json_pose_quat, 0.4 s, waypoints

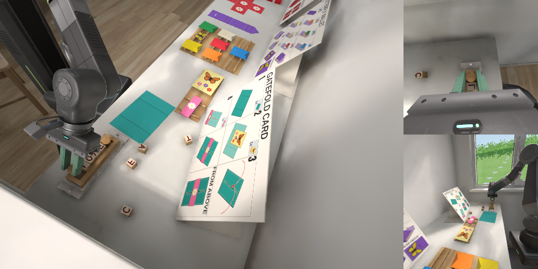R 284 -422 82, -10 -53 -84, -98 18 0, 24. Base. Camera 585 -544 622, 0 53 -85, 96 25 15
{"arm": {"position": [0.284, -0.422, 0.082], "rotation": [0.217, 0.613, -0.738, 0.181], "gripper": 0.024}, "base": [0.000, 0.000, 0.000]}

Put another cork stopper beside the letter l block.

{"arm": {"position": [0.285, -0.421, 0.065], "gripper": 0.012}}
